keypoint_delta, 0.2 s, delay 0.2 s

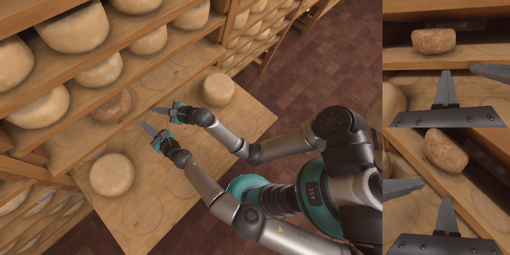R -120 681 384, -82 43 37, 18 -41 89, 0. L -159 682 314, -70 25 67, 69 -4 73, 0. Camera 813, 4 91 41, 100 -4 0

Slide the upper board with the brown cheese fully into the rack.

R465504540499482519503482518 L498503503499501500499501500
